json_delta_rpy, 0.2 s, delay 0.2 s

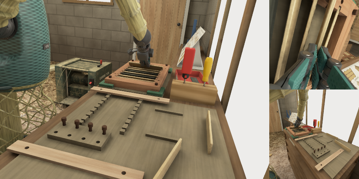R 712 129 79, 13 70 -71, 15 69 71, 5. Base. Camera 693 -976 344, -3 93 -36, 100 6 7

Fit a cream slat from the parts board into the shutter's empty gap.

{"arm": {"position": {"x": 0.0, "y": 3.8, "z": -3.6}, "rotation": {"roll": 0.0, "pitch": -0.1, "yaw": -0.3}, "grip": 0.00}}
